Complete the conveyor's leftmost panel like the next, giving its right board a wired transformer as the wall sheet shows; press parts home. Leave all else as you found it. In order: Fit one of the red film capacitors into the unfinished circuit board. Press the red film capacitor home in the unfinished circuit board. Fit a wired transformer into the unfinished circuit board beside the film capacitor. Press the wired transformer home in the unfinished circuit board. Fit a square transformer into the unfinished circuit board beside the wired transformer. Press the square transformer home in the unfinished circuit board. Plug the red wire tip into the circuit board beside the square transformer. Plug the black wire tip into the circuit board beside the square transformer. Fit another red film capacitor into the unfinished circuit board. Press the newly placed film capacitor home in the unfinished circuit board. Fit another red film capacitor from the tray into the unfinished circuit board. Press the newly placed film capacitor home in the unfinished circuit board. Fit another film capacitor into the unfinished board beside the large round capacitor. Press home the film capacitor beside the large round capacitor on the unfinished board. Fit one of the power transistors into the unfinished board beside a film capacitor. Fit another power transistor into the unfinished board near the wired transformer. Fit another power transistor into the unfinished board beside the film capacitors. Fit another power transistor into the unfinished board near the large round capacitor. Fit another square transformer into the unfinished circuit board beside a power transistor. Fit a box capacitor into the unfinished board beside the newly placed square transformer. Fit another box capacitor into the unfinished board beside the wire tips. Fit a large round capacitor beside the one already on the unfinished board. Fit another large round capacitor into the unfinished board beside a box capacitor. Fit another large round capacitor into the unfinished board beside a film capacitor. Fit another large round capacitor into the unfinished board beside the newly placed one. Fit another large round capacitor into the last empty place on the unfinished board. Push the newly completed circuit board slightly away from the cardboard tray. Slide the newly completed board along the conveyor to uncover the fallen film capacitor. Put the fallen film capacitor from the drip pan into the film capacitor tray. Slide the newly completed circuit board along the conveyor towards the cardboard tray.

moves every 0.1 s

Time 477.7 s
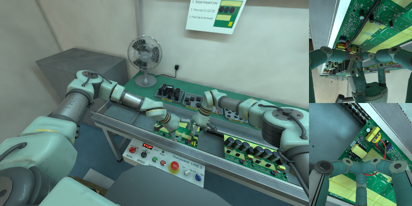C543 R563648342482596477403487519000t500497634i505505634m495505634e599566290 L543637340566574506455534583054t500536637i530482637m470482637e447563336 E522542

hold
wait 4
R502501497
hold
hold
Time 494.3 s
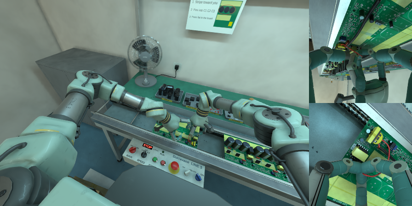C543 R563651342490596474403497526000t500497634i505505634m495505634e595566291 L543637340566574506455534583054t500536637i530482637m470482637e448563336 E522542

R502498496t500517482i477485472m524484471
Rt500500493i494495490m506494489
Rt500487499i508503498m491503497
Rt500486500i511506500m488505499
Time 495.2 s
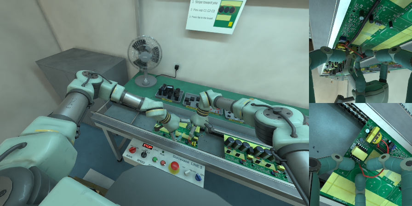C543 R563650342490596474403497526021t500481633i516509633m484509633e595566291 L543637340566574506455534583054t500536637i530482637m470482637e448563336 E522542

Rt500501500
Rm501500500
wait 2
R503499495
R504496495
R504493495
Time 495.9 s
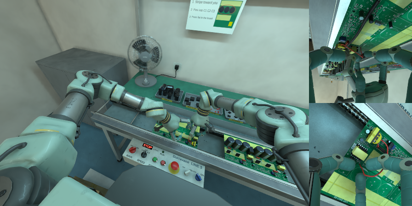C543 R564649342490596475403497526020t500482633i516509633m484509633e595565291 L543637340566574506455534583054t500536637i530482637m470482637e448563336 E522542

R504490495
R503486495
R503482496
R503476497
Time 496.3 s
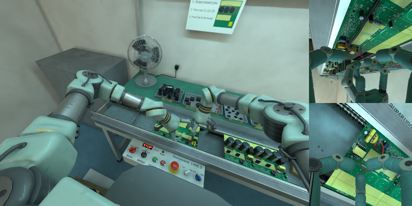C543 R564643342490596475403497526020t500482633i516509633m484509633e598561291 L543637340566574506455534583054t500536637i530482637m470482637e447563336 E522542

R503473497
R502480496
hold
hold
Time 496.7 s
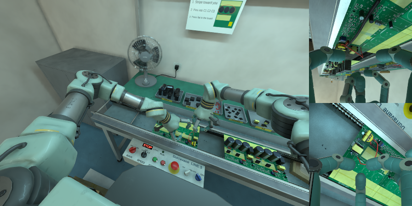C543 R564636342490596475403497526020t500482633i516509633m484509633e599556290 L543637340567574506455534583054t500536637i530482637m470482637e448563336 E522542

hold
R497500497503489502500 L495499496500502502500t500498498i498501497m502501497
R492499496505478504500t500503498i495497497m505497497 L489494495500503503500t500497497i498501499m502501499
R489498496507471505500t500500499i499500500m500499500 L484491494500504504500t500494496i494504498m506504498
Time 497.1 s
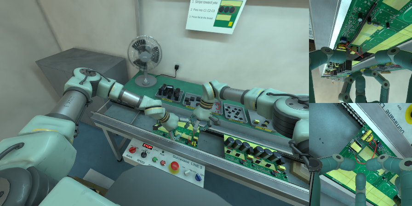C543 R562636341491597477401493509017t500483632i514508632m486508632e600555290 L540635340565576505456533584050t500533635i529483635m471483635e446560336 E522542

R488498495507470504500t500504497i494496496m506496496e471500512 L483490493500504504500t500498500i498501500m502501500e470472494
R488498496508469504500t500499501i501500501m499500501 L483491493500504504500t500496499i494504497m506504497
R489498496507469504500t500503499i496497498m504498498e470495512 L484490493500504504500t500494499i492505496m509505496e466480491
R489500495507469504500t500499502i503502502m497502502 L484492493500504504500t500493496i490506493m510506493e464488490
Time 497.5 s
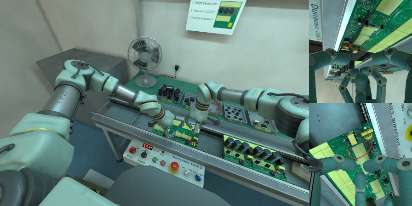C543 R557635341494598483406488469012t500485631i512506631m488507631e601553290 L533632340562578502458531586035t500527633i522488632m479488632e443552336 E522542

R489499496506470503500 L484492492499504504500t500504501i505497501m495497501e462490489
R488498496506470502500i503502502m497502502 L484490493499503504500m491495503
R488498497506469502500 L484490493499502504500t500507502
R489498497506469502500 L484491494498501504500
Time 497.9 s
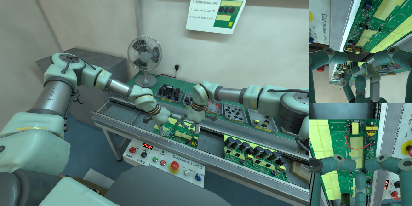C543 R552634341496599489426490434017t500484632i514508632m486508632e600550290 L527627339559581499461529587047t500532634i527484634m473484634e438546334 E522542

R489498496506469501500 L485491494498501504500
R489499496505469500500 L485490495498501504500
R489499496505469500500 L485490495498501504500
R489499497505469500500 L485491495498502504500e456507484
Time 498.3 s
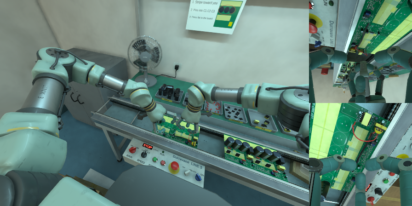C543 R547633340498600494457494410017t500484632i514508633m486508632e599548290 L520623339556583497464528589049t500533634i528484634m472484634e433542332 E522542

R489500496505470499500 L485490495499502504500
R487510496504474499500 L485490495499502504500
R487522496503481499500 L485490496499502503500
R488530497502489500500 L488492497499501503500
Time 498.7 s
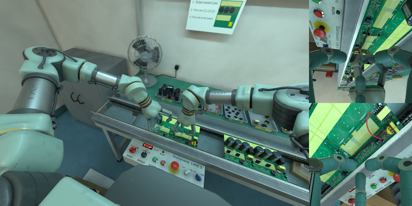C543 R543635340500600499485499401017t500484632i514508633m486508632e596548292 L514619339553585494467527591049t500533634i528484634m472484634e427540329 E522542

R492528497 L492495497
R496519498 L497498497499500502500
L500500497
R502503498
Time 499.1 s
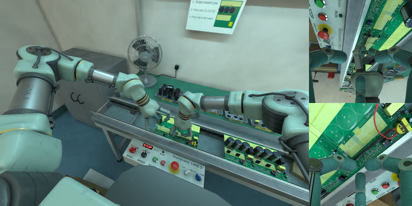C543 R540643340500600500489500401017t500484632i514508633m486508632e594553293 L511617338551586493469526591049t500533634i528484634m472484634e425539328 E522542

hold
hold
R502501498500500499500
R502502498
R503509498
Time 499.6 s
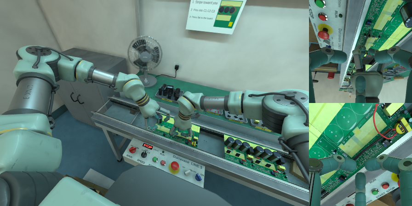C543 R540643339501600500489500401017t500484632i514508633m486508632e593553293 L511617338551586493468526591049t500533634i528484634m472484634e425539328 E522542

R504516499
R503521499
R503520498
R502518497
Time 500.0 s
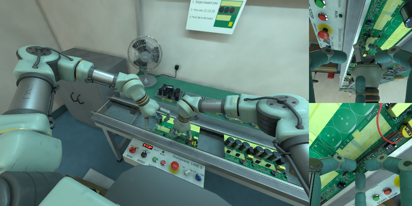C543 R540649340501600499489500401017t500484632i514508633m486508632e592558293 L511617338551586493468526591049t500533634i528484634m472484634e425539328 E522542

R503516498
R502513498
R502510498
R502506498
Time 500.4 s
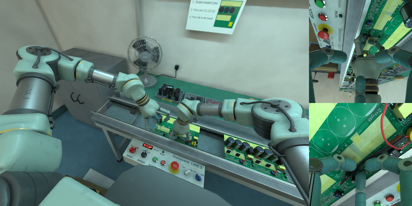C543 R540653340501600500489500401017t500484632i515508633m486508632e591561293 L511617338551586493468526591049t500533634i528484634m472484634e425539328 E522542

hold
hold
hold
Rt500504500i497498501m503498500
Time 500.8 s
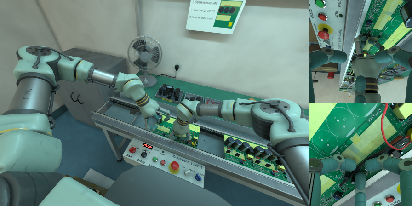C543 R540654340501600500489500401017t500484632i514508632m486508632e591561293 L511617339551586493468526591049t500533634i528484634m472484634e425539328 E522542

Rt500505500i496498501m504498500
Rt500505500m504498500
R502502498t500505500i496498501m504498500
Rt500504500i496498501m504498500
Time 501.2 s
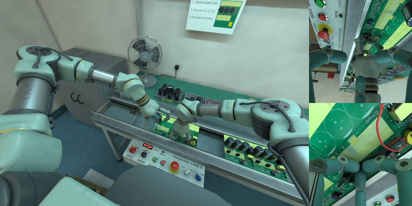C543 R540654340501600500489500401007t500490633i511506632m490506633e591561293 L511617339551586493468526591049t500533634i528484634m472484634e425539328 E522542

Rt500504500m504497500
R501502497t500505500i501500500m504497500
Rt500505500m504497500
Rt500501499m505497499
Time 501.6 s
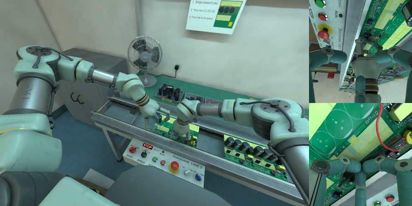C543 R540653340501600500489500401003t500492634i510507633m493505634e591561293 L511617339551586493468526591049t500533634i528484634m472484634e425539328 E522542

R502502497t500504497i496497498m505497497
Rt500510492i488492491m513492489
Rt500517487i481488484m519489481
Rt500518485i482489483m522487478
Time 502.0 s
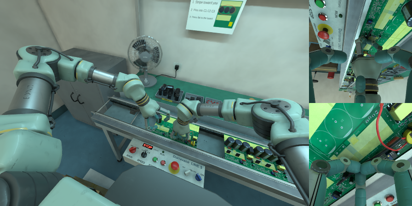C543 R540653340501600500489500401000t500493634i506504630m493505634e591561293 L511617338551586493468526591049t500533634i528484634m472484634e425539328 E522542

Rt500518485
Ri483489483m522487477
Rt500518485
hold
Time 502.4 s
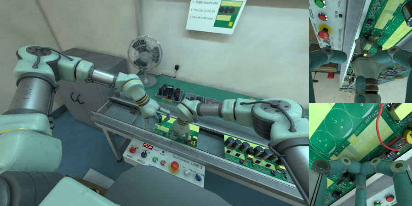C543 R540653340501600500489500401000t500494634i505504632m493505634e591561293 L511617338551586493468526591049t500533634i528484634m472484634e425539328 E522542

hold
R502499497t500518485i483489481m523486477
R502497496500499500500
R502492493500493500500
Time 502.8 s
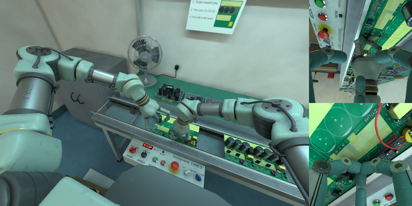C543 R540652339500600500490500401000t500494634i504504632m493505634e592560293 L511617338551586493468526591049t500533634i528484634m472484634e425539328 E522542

R502490489500487500500
R502490486500483500500
R502494484500482500500
R503496485500482500500
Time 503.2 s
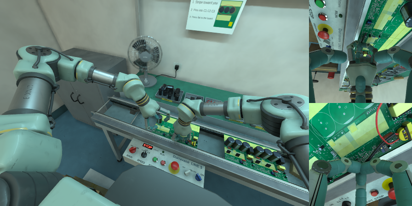C543 R540649335500600500511500401000t500494634i504504632m493505634e594556292 L511617338551586493468526591049t500533634i528484634m472484634e425539328 E522542

R503497486500483500500
R503499490500488500500
hold
hold
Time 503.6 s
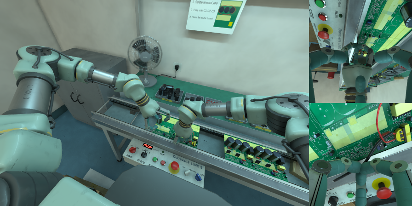C543 R540648332500600500525500403000t500494634i504504632m493505634e596554292 L511617338551586493468526591049t500533634i528484634m472484634e425539328 E522542

hold
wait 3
R503502498
hold
hold
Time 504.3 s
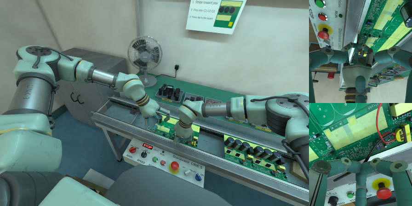C543 R540648332500600500524500403000t500494634i504504632m493505634e596554292 L511617338551586493468526591049t500533634i528484634m472484634e425539328 E522542

hold
R504500493500493499500
R506499489500485499500
R507498486501480500500
R508498485500479500500
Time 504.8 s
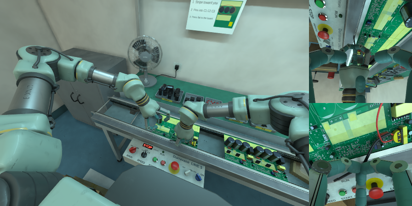C543 R541647329500600500539500408000t500494634i504504632m493505634e598553291 L511617338551586493468526591049t500533634i528484634m472484634e425539328 E522542

R508498486500479500500
R508498488500479500500
R508499490500479500500
R509499491500480499500
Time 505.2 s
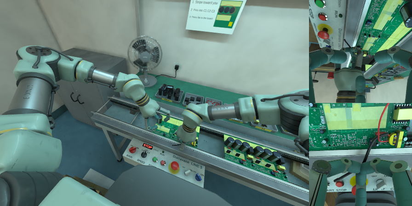C543 R543646325500600500562500421000t500494634i504504632m493505634e601550290 L511617338551586493468526591049t500533634i528484634m472484634e425539328 E522542

R509499491500480499500
R508499492501479499500
R508499493501479498500
R508499494502480497500
